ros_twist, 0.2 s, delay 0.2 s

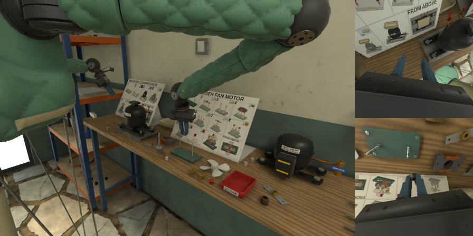R 573 -308 94, 24 2 -97, -7 100 0, 14. L 678 273 205, 30 -38 -88, -78 -62 0, 39. Base. Camera -228 -720 459, 83 47 -31, 49 -87 0

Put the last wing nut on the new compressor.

right_twist: {linear: {x: -0.011, y: 0.109, z: -0.001}, angular: {x: 0.00, y: 0.01, z: 0.22}}
right_gripper: {position: 0.000}
left_twist: {linear: {x: -0.001, y: -0.002, z: 0.001}, angular: {x: 0.00, y: 0.00, z: 0.00}}
left_gripper: {position: 0.039}
cmd_vel: {linear: {x: 0.000, y: 0.000}, angular: {z: 0.00}}
